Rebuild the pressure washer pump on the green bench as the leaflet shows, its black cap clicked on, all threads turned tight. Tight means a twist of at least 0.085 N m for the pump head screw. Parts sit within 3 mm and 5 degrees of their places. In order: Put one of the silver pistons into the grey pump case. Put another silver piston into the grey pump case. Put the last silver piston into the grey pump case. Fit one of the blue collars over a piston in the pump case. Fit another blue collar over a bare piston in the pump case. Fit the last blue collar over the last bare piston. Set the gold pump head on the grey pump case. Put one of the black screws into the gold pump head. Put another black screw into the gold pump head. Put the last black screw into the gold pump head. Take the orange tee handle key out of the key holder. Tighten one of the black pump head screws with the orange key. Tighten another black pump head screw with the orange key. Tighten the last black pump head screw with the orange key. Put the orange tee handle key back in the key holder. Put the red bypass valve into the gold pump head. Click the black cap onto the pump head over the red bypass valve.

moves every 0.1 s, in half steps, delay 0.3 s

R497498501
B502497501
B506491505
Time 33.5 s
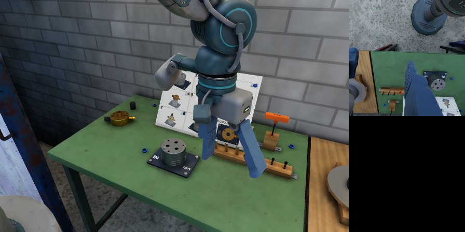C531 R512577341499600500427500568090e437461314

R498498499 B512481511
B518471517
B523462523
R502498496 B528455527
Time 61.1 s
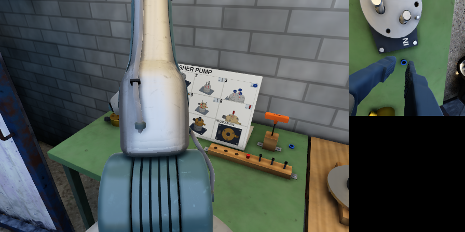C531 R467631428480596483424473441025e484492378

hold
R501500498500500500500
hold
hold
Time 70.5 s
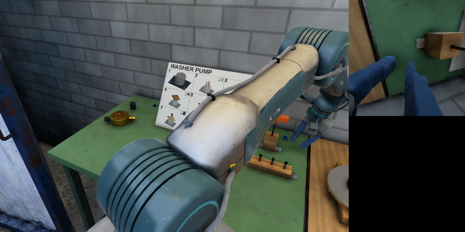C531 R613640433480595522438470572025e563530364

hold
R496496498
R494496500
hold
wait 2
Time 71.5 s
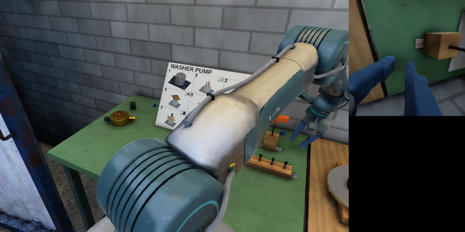C531 R612639434480596522438470572025e562530364

R500476504505478493500
R500478506505478493500
R501480507506478496500
R501482507506478496500
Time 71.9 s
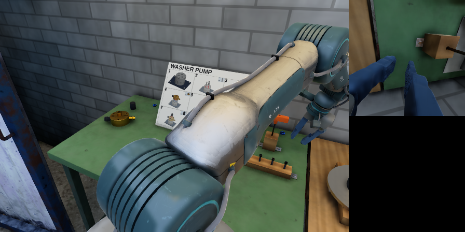C531 R613636435481596522428471563025e562529364

R500484504506478496500
R500486504505478493500
R500486504507478494500
R500488506506480496500
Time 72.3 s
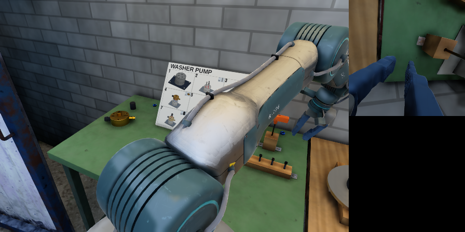C531 R614633436480595523418471550025e562528364

R500490504505482498500
R500492504503486497500
R499494502503492497500
hold
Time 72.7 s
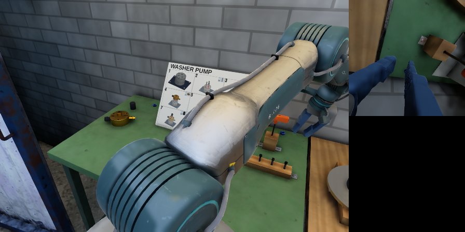C531 R614631438480595524411472536025e562528364

hold
R498500510505502498500
R499504523510504498500
R498508536515508495500
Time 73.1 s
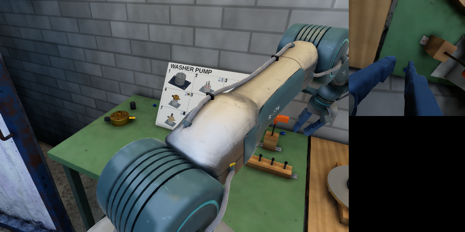C531 R614630438480595525409473531025e562529364

R497510542516510494500
R499512545518512492500
R496514546518510492500
R491518542513508495500
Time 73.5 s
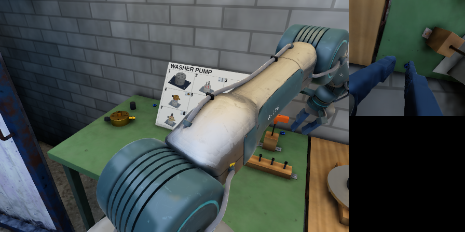C531 R615632444483593532409473532025e562530365

R485518535509504495500
R482516527505502498500
R482512516
R487506510
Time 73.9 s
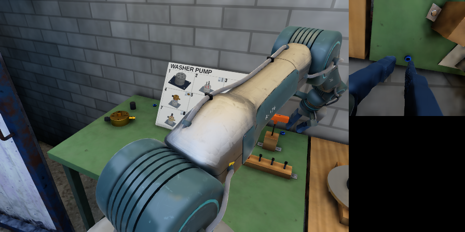C531 R614636453489590542410473535025e560531367

R492502503
R496498500
hold
hold
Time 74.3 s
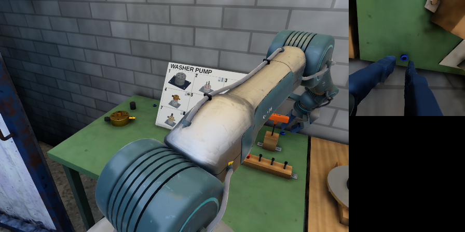C531 R612638456490590543410473535025e559533369

R492514508500502500500
R490528518
R491536522
R495526517501500498496
R497518507
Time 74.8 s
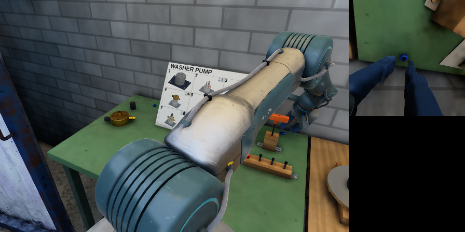C531 R611640457490590543411473536025e559534369

R497510501
hold
hold
hold
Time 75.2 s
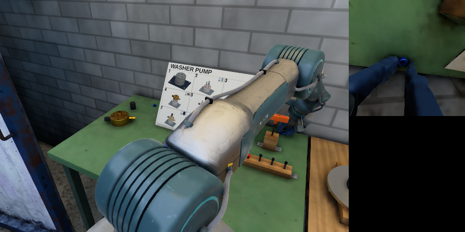C531 R611646460491590543411473536021e559541372

hold
R496502498502500501495
hold
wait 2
R496502500500500500495
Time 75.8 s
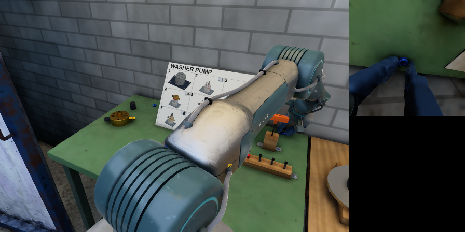C531 R611646460491590544411473536020e559541372

hold
hold
hold
R502484490
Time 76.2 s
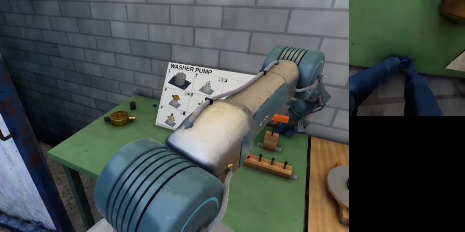C531 R611646460491589544411473536017e559542372

R511466479
R527448461
R533442447
R526438428499496502500
R508434414498492499500
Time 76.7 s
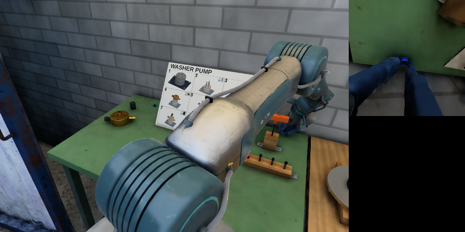C531 R612642458491589544411473536017e559539371

R491434403498488499500
R478436397498486499500
R466444395499482502500
R455450395499482502500
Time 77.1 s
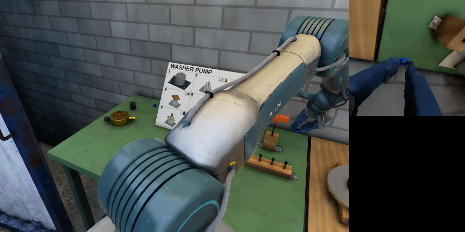C531 R617631444490589544409473533017e562525363

R440460399497480503500
R426468406497478501500
R407476426497476501500
R391482445499476502500
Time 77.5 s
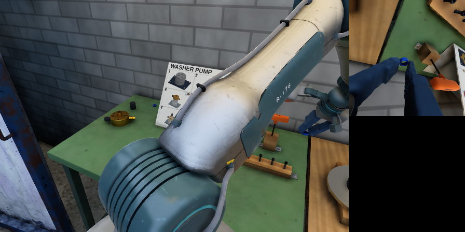C531 R611620423485589543406473523017e560506352

R379486467499474502500
R375488482497472501500
R373490497497472501500
R373492503499470502500
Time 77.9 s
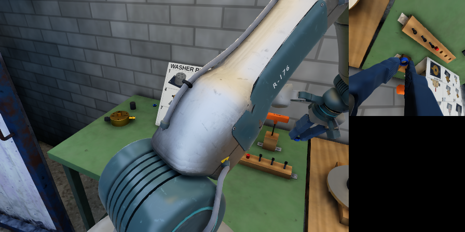C531 R592616409478589540404473508017e552491344

R372494509499470502500
R374494512499472502500
R373494518499474502500
R376494522501474503500
